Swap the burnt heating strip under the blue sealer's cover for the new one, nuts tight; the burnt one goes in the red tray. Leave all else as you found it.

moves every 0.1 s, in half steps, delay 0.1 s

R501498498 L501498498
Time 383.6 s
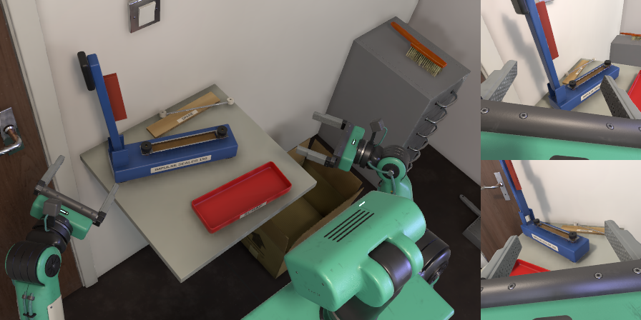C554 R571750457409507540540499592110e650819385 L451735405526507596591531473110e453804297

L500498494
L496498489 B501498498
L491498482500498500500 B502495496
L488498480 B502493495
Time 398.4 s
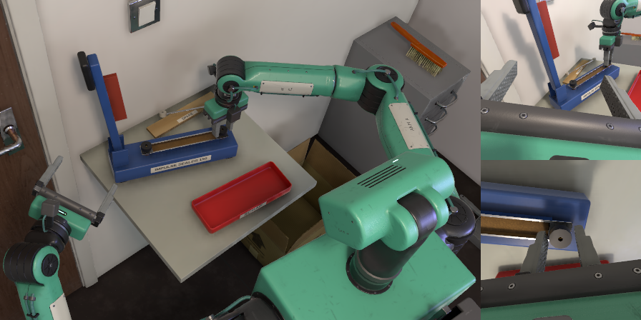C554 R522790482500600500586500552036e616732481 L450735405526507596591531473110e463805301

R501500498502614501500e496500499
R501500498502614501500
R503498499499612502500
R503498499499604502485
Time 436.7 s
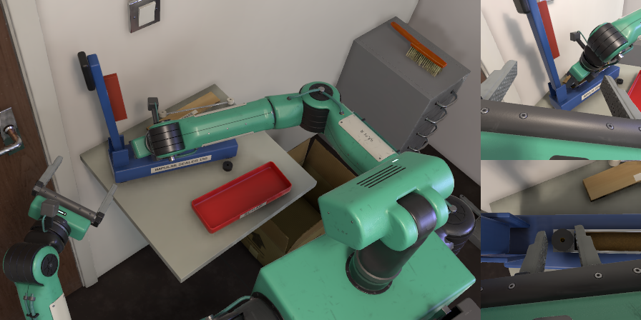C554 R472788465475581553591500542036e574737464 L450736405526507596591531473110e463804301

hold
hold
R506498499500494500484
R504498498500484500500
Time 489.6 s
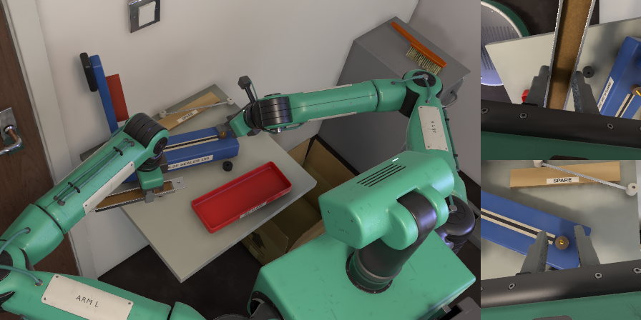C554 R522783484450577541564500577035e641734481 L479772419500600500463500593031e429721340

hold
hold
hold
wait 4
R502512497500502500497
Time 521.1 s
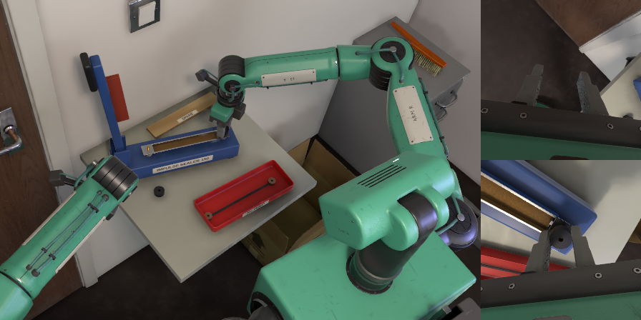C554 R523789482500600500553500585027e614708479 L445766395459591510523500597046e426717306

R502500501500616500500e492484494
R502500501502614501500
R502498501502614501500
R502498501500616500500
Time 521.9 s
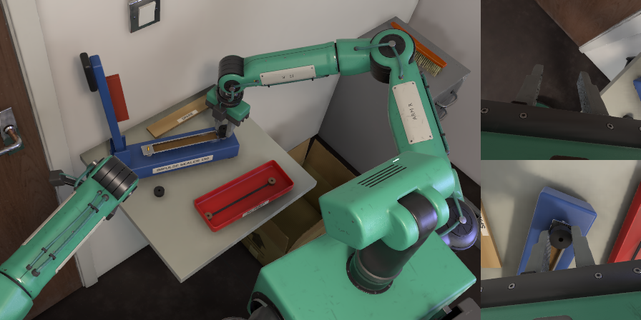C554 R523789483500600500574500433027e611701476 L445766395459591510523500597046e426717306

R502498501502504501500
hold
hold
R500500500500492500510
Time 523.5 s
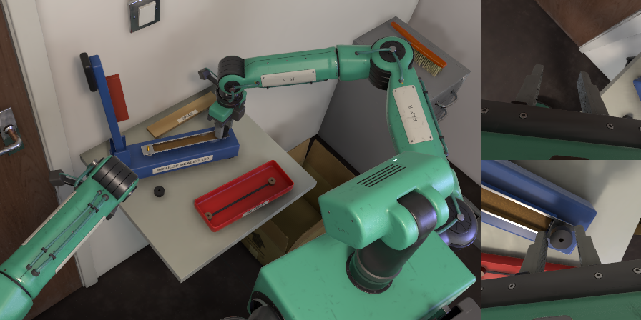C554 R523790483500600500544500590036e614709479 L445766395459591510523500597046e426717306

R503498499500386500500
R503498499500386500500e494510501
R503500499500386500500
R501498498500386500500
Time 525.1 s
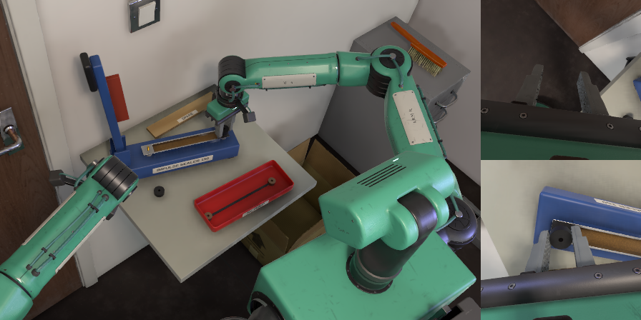C554 R523790482500600500423500436027e616716480 L445766395459591510523500597046e426717306

R501498498500614500490
R501498498500614500500e492490497
R501498498499614502500
R501498498499614502500
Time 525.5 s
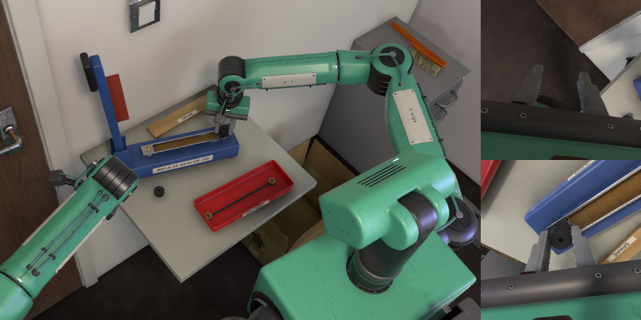C554 R523790482500600500402500517027e615714480 L445767395459591510523500597046e426717306

R503498499500614500500e492490497
R503498499502614501500
R501498498502614501500
R501498498501614503500
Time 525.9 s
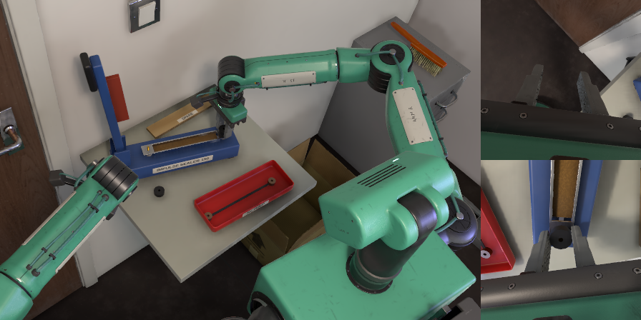C554 R523790482500600500451500587027e614712479 L445767395459591510523500597046e426718306

R501498498501614503500e495486497
R501498498502614501500
R501498498500614500500
R501498498500614500500
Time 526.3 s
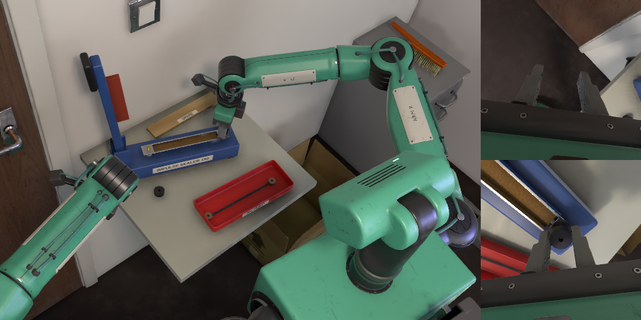C554 R523790482500600500535500594027e614709479 L445766395459591510523500597046e426718306

R501498498502614501500e491488496
R501498498502614501500
R501498498500614500500e492484494
R501498498499614502500
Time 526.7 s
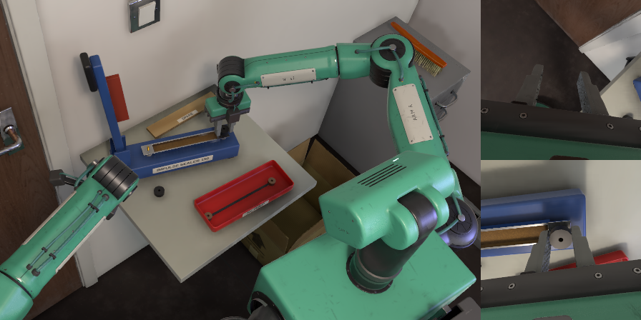C554 R523790482500600500594500533027e613706478 L445766395459591510523500597046e426717306

R501498498499614502500
R501498498499616502500
R501498498501606503500e490482493
R501498498502566501500
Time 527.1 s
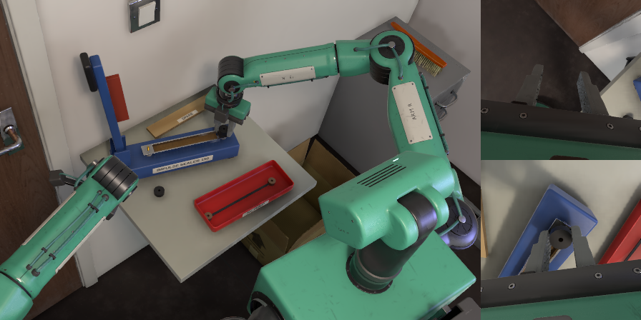C554 R523790482500600500585500448027e612702477 L445767395459591510523500597046e426718306

hold
hold
hold
R501498498499494502510
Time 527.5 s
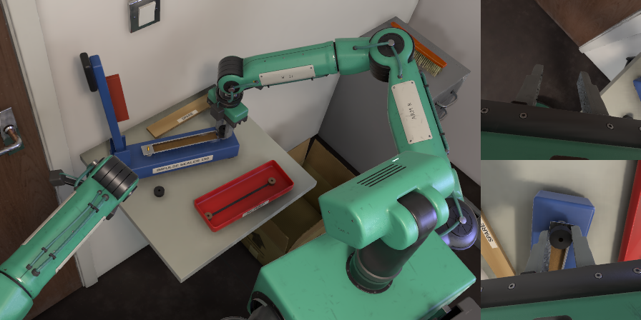C554 R523790482500600500566500425027e611700476 L445767395459591510523500597046e426718306

R501498498499480502509
R501498498502442501500
R503500499502404501500
R503500499500388500500
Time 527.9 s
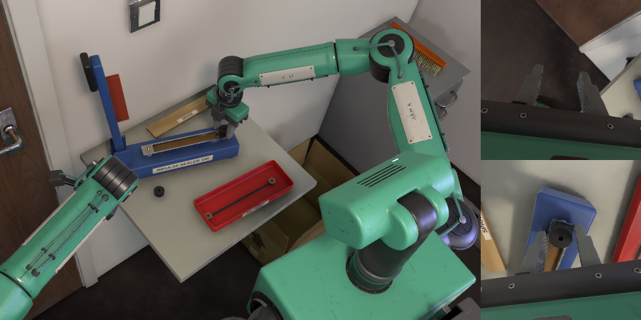C554 R523790482500600500581500441036e611702477 L445766395459591510523500597046e426718306

R503498499500386500500e499518504
R503498499500386500500
R503496499502386501500
R503498499500386500500
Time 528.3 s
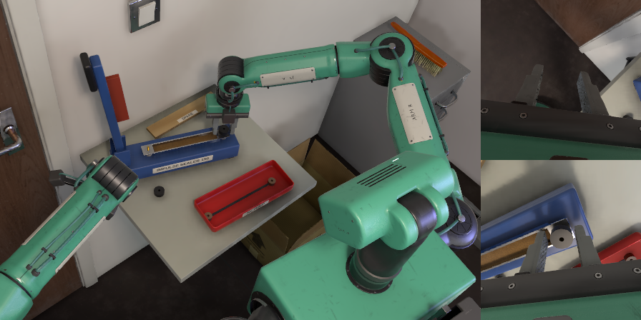C554 R523790482500600500597500524036e613705478 L445767395459591510523500597046e426718306

R503500499500386500500
R503500499500386500500e499510502
R503498499500386500500
R501496498502386501500
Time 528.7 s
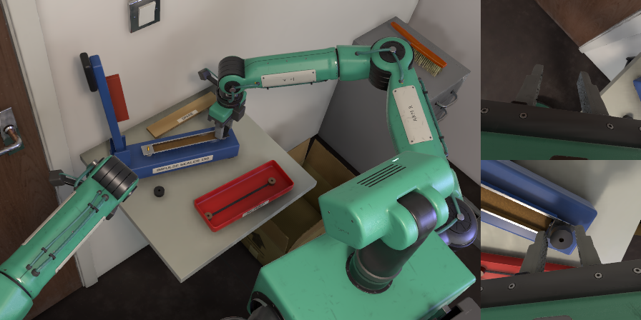C554 R523790482500600500543500590036e614709479 L445766395459591510523500597046e426718306

R503500499502386501500
R503498499500386500500
R503498499501386498500e494512501
R503498499500386500500
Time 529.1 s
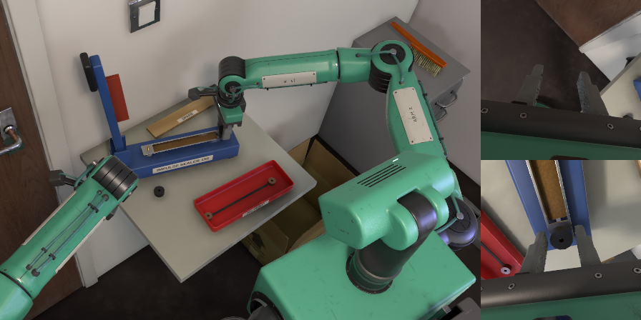C554 R523790482500600500458500591036e615712480 L445766395459591510523500597046e426718306

R503498499500386500500
R503498499500386500500e494510501
R503498499500386500500
R503500499500386500500
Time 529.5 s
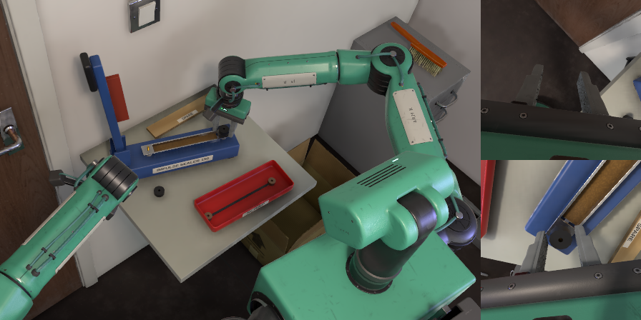C554 R523790482500600500403500526036e615714480 L445766395459591510523500597046e426717306

R503500499501388498500
R501498498502386501500e497508501
R501498498500394500500
R503498499500436500500
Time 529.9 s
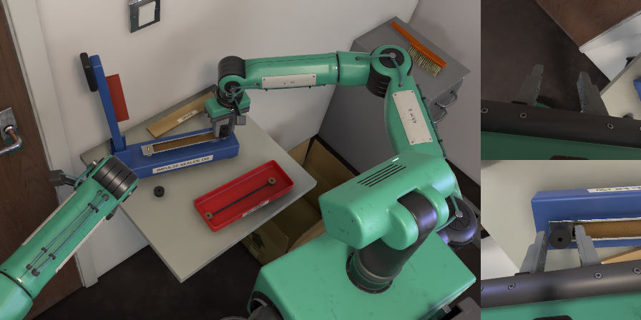C554 R523790482499600500418499442036e616716480 L445767395459591510523500597046e426717306

R503498499500478500500
hold
hold
R503498499500506500484
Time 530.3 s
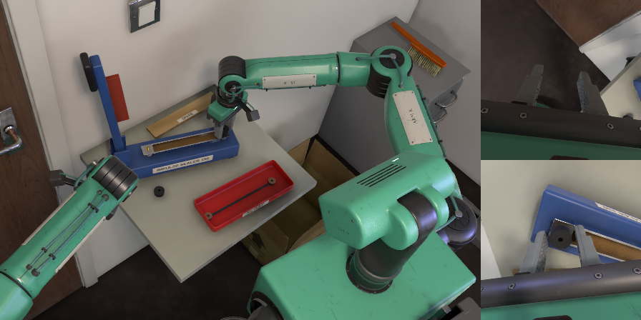C554 R523790482500600500438500421036e616717480 L445767395459591510523500597046e426717306

R503498499500520500500
R503498499500558500500
R501498498500594500500e494494498
R501498498500610500500
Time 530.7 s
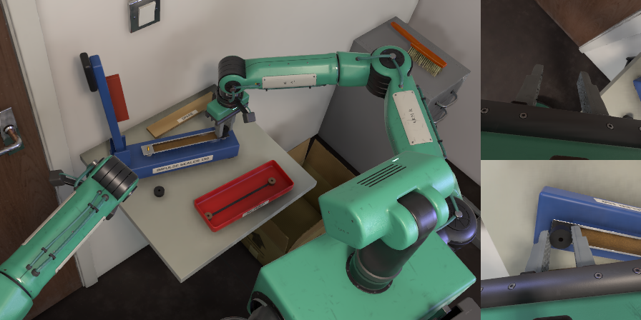C554 R523790482500600500423500437027e616717480 L445766395459591510523500597046e426717306

R501498498500614500500
R501498498500614500490e492490497
R501498498500614500500
R501498498502614501500
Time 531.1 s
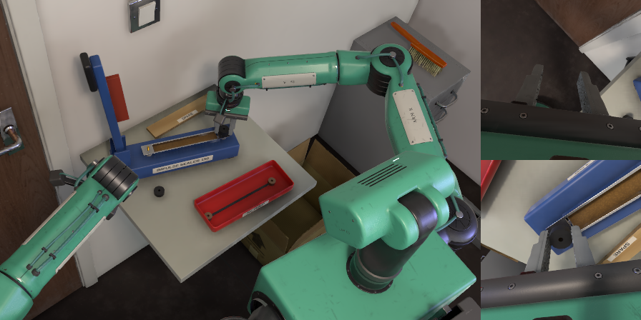C554 R523790482500600500402500518027e615714480 L445767395459591510523500597046e426717306

R501498498502614501500
R501498498501614503500e497490498
R501498498501614503500
R501498498502614501500
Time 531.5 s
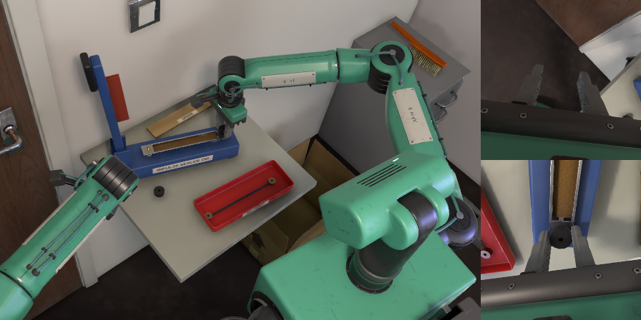C554 R523790482500600500451500587027e614712480 L445767395459591510523500597046e426718306

R501498498502614501500e492490497
R501498498502614501500
R501498498502614501500e493484496
R501498498502612501500
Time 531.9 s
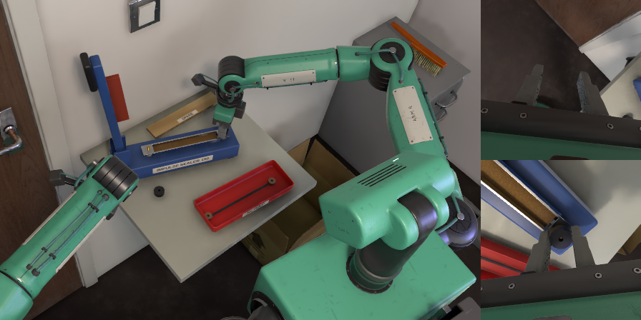C554 R523790482500600500536500593027e614710479 L445766395459591510523500597046e426717306

R501500498502614501500
R501500498500614500500
R501500498500614500500e492484494
R501500498499614502500
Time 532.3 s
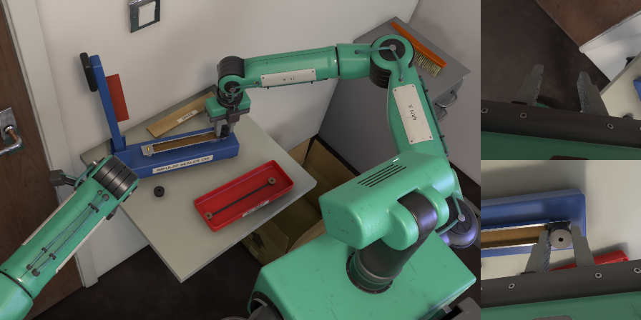C554 R523790482500600500595500532027e613707478 L445766395459591510523500597046e426718306

R501500498499614502500
R501500498502614501500
R501500498502606501510
R501500498499560502509
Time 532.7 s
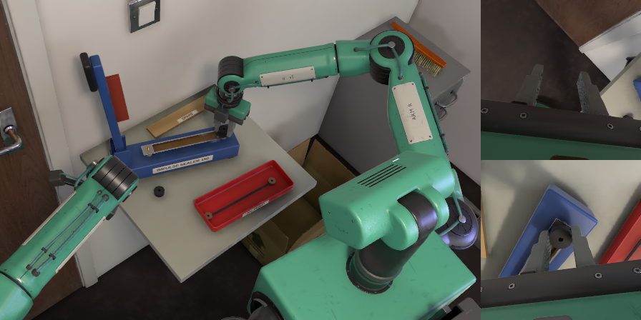C554 R523790482500600500585500448027e611702477 L445766395459591510523500597046e426718306

R503498499499504502500
R504496501502446501500e499506502
R503498499502404501500
R503498499500390500500
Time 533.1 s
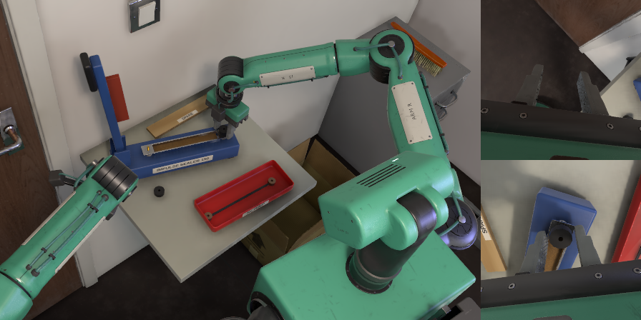C554 R523790482500600500581500441036e611702477 L445767395459591510523500597046e426718306

R503498499500386500500
R503498499500386500500e499518504
R503498499501386498500
R503498499500386500500
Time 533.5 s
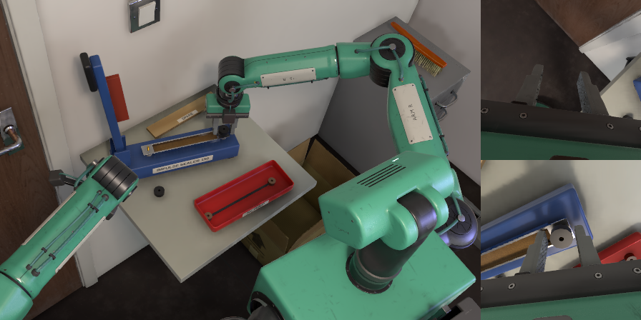C554 R523790482500600500597500523036e613706478 L445766395459591510523500597046e426718306

R503500499500386500500
R503500499500386500500e501514503
R501498498500386500500
R503496499500386500500
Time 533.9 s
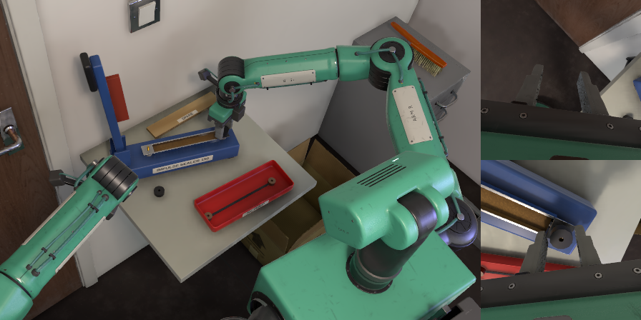C554 R523790482500600500544500590036e614709479 L445766395459591510523500597046e426717306

R503498499500386500500
R503500499500386500500e499512502
R501500498500386500500
R501498498500386500500
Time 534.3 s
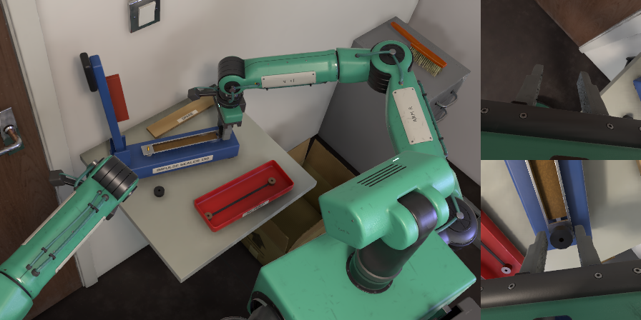C554 R523790482500600500459500591036e614712480 L445767395459591510523500597046e426717306

R503498499500386500500
R504498501500386500500e497508501
R503498499500386500500
R501498498500386500500
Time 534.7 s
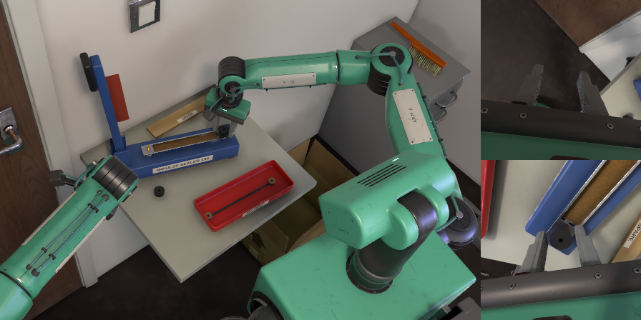C554 R523790482500600500404500526036e615714480 L445767395459591510523500597046e426718306

R503498499500386500500
R503498499500386500500e497508501
R503500499501394498500
R503498499501434498500
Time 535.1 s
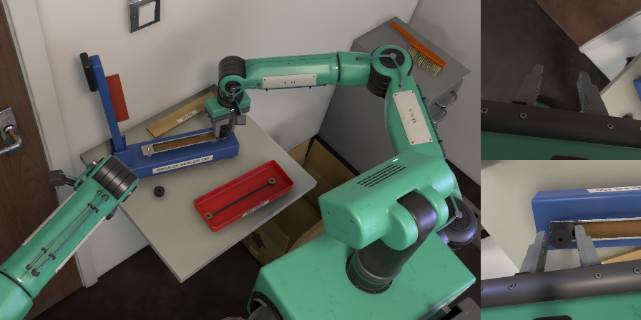C554 R523790482500600500418500443036e616716480 L445766395459591510523500597046e426718306

R503498499500478500500
hold
hold
R501498498500506500484
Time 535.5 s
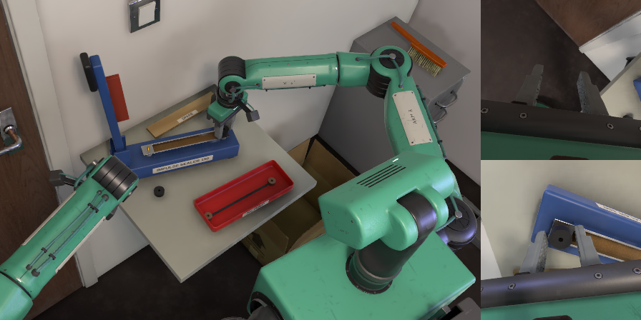C554 R523790482500600500438500421036e616717480 L445766395459591510523500597046e426718306

R501498498500518500500
R503498499500556500500
R503498499499596502500
R501498498499612502500e494492498
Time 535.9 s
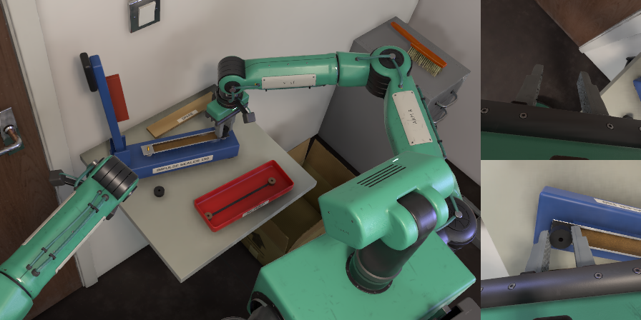C554 R523790482500600500423500436027e615717480 L445767395459591510523500597046e426718306

R501498498500614500500
R501498498500614500490
R501498498502614501500
R501498498502614501500e497490498
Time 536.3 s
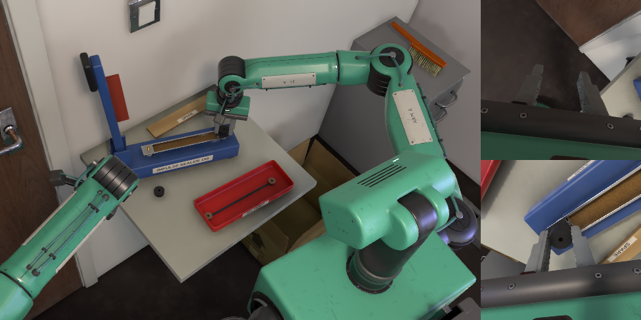C554 R523790482500600500402500518027e615715480 L445766395459591510523500597046e426718306

R501498498499614502500
R501498498501614503500
R501498498502614501500e495486497
R501498498502614501500
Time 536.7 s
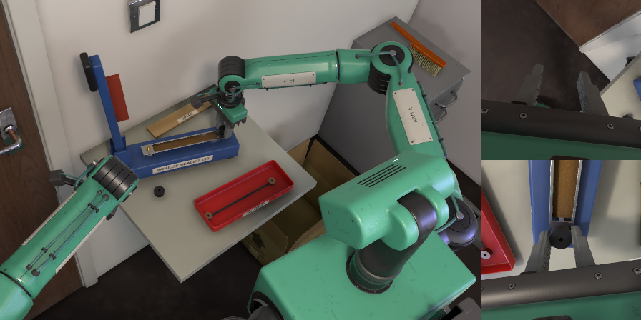C554 R523790482500600500451500587027e615713480 L445766395459591510523500597046e426718306

R501498498502614501500
R501500498502614501500
R501500498502614501500e491486496
R501500498502614501500
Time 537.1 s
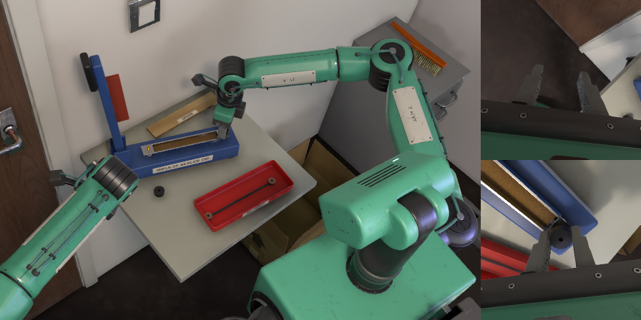C554 R523790482500600500536500593027e614710479 L445766395459591510523500597046e426718306

R501500498500614500500
R501500498500614500500
R501500498500614500500e492484494
R501500498500614500500
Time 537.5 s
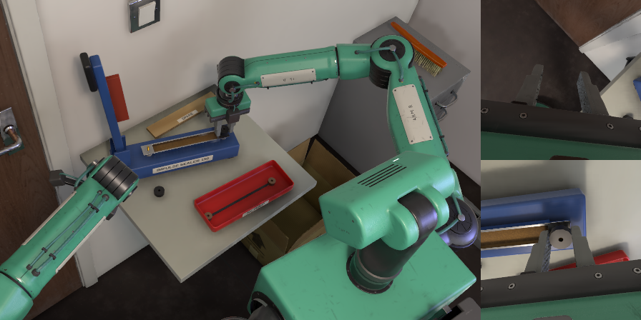C554 R523790482500600500595500532027e613707478 L445766395459591510523500597046e426717306

R501500498500614500500
R501500498500614500500
R501500498500604500510
R501500498500560500509
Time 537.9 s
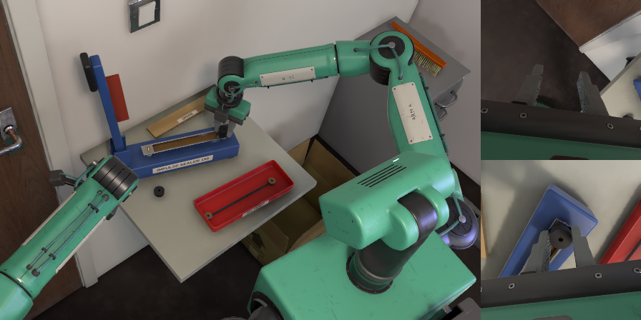C554 R523790482500600500585500448027e612703477 L445766395459591510523500597046e426718306

R503498499502504501500
R503498499502446501500e499506502
R503498499500406500500
R503498499500390500500
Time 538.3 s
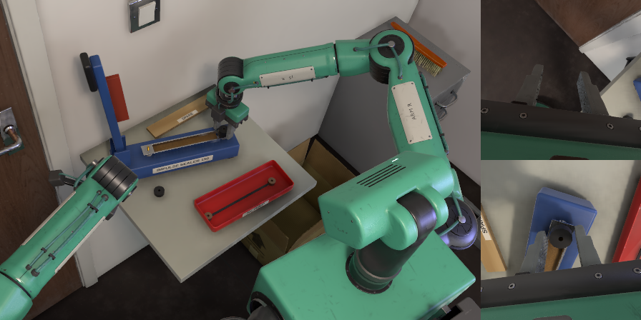C554 R523790482500600500581500441036e611702477 L445766395459591510523500597046e426717306

R504498501500386500500
R503498499500384500500e502516504
R503498499500386500500
R503498499500386500500
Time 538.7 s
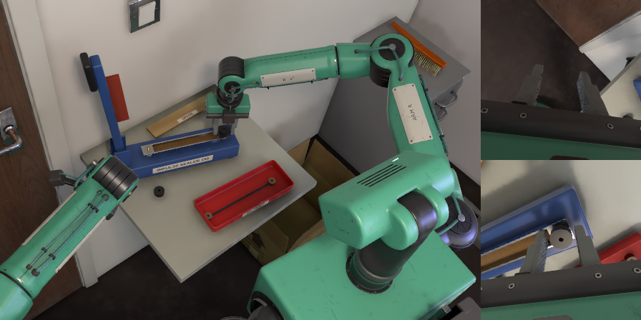C554 R523790482500600500597500523036e613706478 L445767395459591510523500597046e426717306

R503498499500386500500
R503498499500386500500
R503500499500386500500e499512502
R501498498502386501500
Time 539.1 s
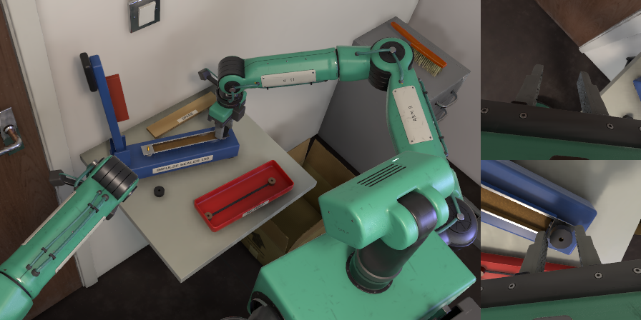C554 R523790482500600500544500590036e614710479 L445767395459591510523500597046e426717306

R501498498502386501500
R503498499500386500500
R503498499500386500500e499512502
R503498499500386500500
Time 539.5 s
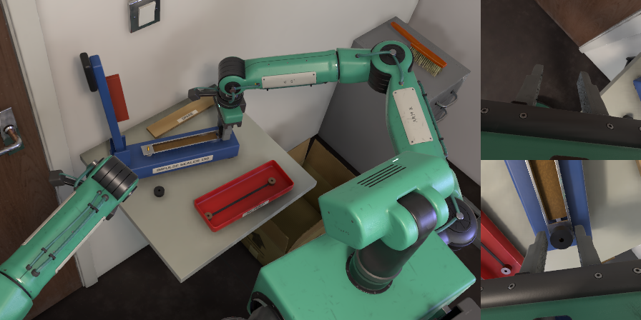C554 R523790482500600500459500591036e615713480 L445766395459591510523500597046e426718306

R503498499501386498500
R503498499501386498500
R503500499500386500500e497508501
R503500499500386500500
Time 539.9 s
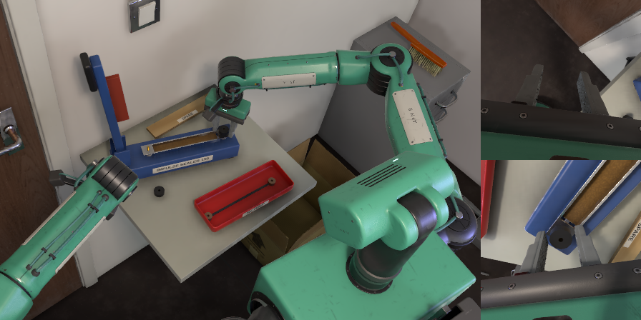C554 R523790482500600500404500526036e615715480 L445766395459591510523500597046e426718306

R503496499500386500500
R501498498500386500500
R503498499500394500500
R503500499500434500500
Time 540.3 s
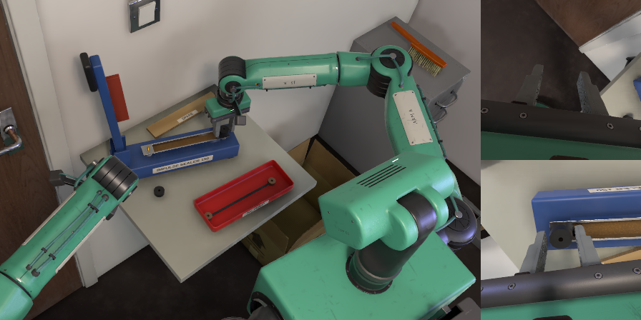C554 R523790482499600500418500443036e616717480 L445766395459591510523500597046e426718306

R501498498500478500500e494494498
R501498498
hold
hold
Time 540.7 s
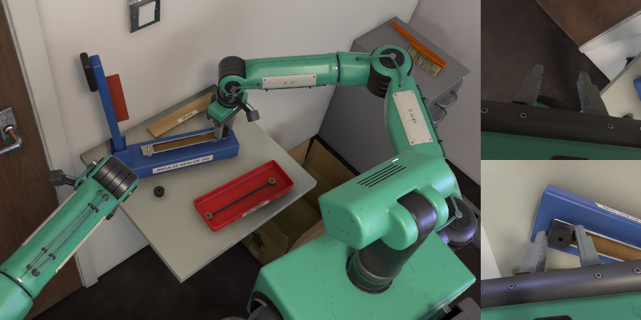C554 R523790482499600500438500421036e616716480 L445766395459591510523500597046e426718306

hold
R503498499500506500484
R504498501500518500500
R503498499500556500500
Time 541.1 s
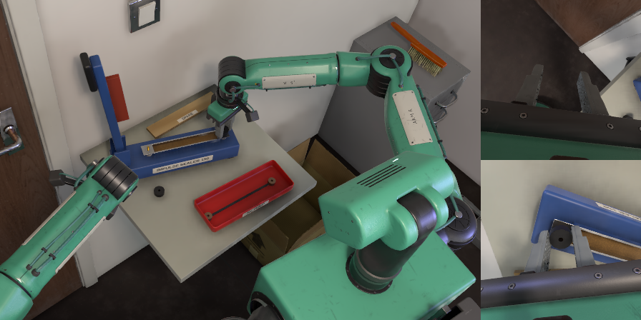C554 R523790482500600500435500424028e616716480 L445767395459591510523500597046e426718306

R503498499500596500500
R503498499500612500500
R503498499500614500490
R503498499500614500500e494492498
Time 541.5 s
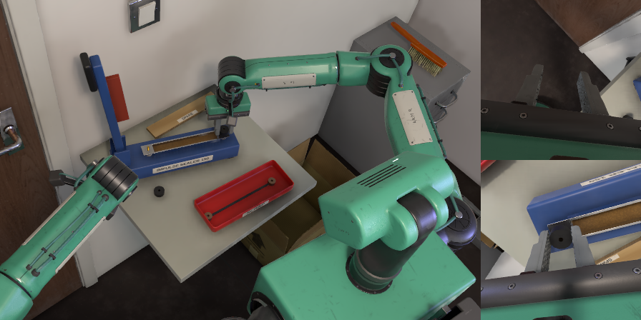C554 R523790482500600500401500485027e615716480 L445766395459591510523500597046e426718306

R503498499500614500500
R503498499500614500500
R503498499500614500500e492490497
R503498499502614501500
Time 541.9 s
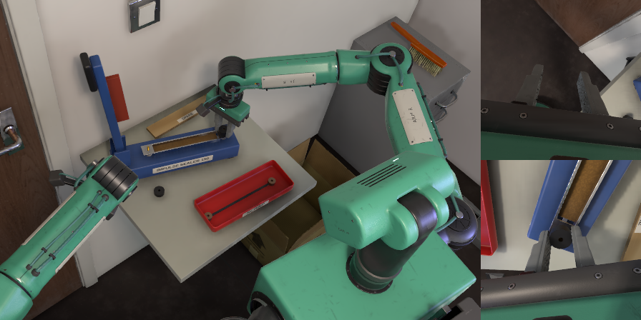C554 R523790482500600500425500566027e615714480 L445767395459591510523500597046e426717306

R503498499502614501500
R503498499502614501500
R503500499502614501500e492490497
R503500499502614501500
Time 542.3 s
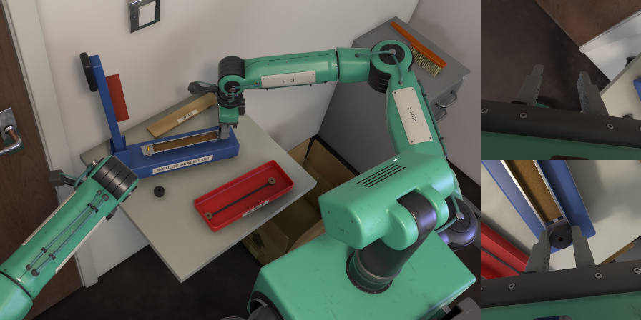C554 R523790482500600500503500600027e614712479 L445767395459591510523500597046e426718306

R503500499502614501500
R503500499502614501500e491486496
R503500499500614500500
R503500499500614500500
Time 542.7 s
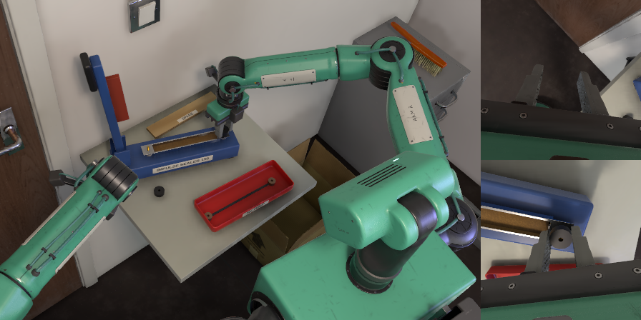C554 R523790482500600500579500561027e614709479 L445766395459591510523500597046e426717306

R503500499500614500500
R503500499500614500500e492484494
R503500499500614500500
R503500499500614500500
